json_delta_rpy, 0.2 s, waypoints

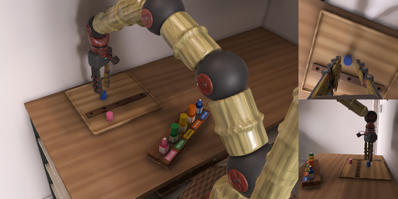R 748 -188 70, 0 0 -100, 8 -100 0, 39. Base. Camera -36 504 878, 47 -61 -65, -77 -63 4

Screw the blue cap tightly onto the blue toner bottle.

{"arm": {"position": {"x": -1.8, "y": 0.1, "z": -12.9}, "rotation": {"roll": 0.0, "pitch": 0.0, "yaw": -0.1}}, "base": {"forward": 0.0, "left": -0.1, "turn_left": 0.0}}
